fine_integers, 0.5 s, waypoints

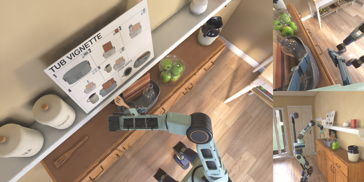R 495 -18 182, -19 -61 -77, -96 29 0, 70. Base. Camera 380 188 1154, 26 -26 -93, -70 -71 0
49507,-1797,18186,15096,-20299,5432,6970,0,0,0

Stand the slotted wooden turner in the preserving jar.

49604,-1718,18227,15105,-20423,5398,6970,1798,5296,385
